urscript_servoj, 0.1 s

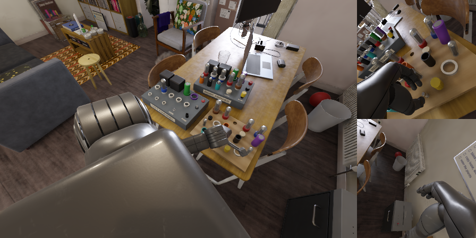R joints 114 38 -75 77 -102 94 -143, 554 -229 1335, 0 0 -100, 100 0 0, 96, tips 15 -12 123, 21 106 124, 4 106 125, -13 107 122, -28 104 102. L joints -6 13 -15 119 -12 -79 38, 374 215 813, 0 0 -100, -94 -34 0, 21, tips 15 -29 124, 24 -65 125, 6 -65 126, -10 -40 66, -21 -39 60. Torso joints 370. Base. Head 58 54. Camera 31 61 1452, 31 49 -81, 85 -53 0
servoj([1.9887, 0.6624, -1.3101, 1.3377, -1.7767, 1.6407, -2.4978]) # right
rq_move(0) # right
set_thumb([0.015, -0.012, 0.123]) # right
set_index([0.021, 0.106, 0.124]) # right
set_middle([0.004, 0.106, 0.125]) # right
set_ring([-0.013, 0.107, 0.122]) # right
set_little([-0.028, 0.104, 0.102]) # right
servoj([-0.1134, 0.2223, -0.2563, 2.0734, -0.2104, -1.3852, 0.6657]) # left
rq_move(199) # left
set_thumb([0.015, -0.029, 0.124]) # left
set_index([0.024, -0.065, 0.125]) # left
set_middle([0.006, -0.065, 0.126]) # left
set_ring([-0.010, -0.040, 0.066]) # left
set_little([-0.021, -0.039, 0.060]) # left
set_torso([0.370])
set_base([0.000, 0.000, 0.0000])
set_head([1.0080, 0.9498])

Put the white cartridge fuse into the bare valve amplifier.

servoj([-0.1176, 0.2256, -0.2523, 2.0746, -0.2059, -1.3810, 0.6645]) # left
set_index([0.023, -0.064, 0.126]) # left
set_little([-0.021, -0.040, 0.059]) # left
set_base([0.000, 0.000, -0.0001])
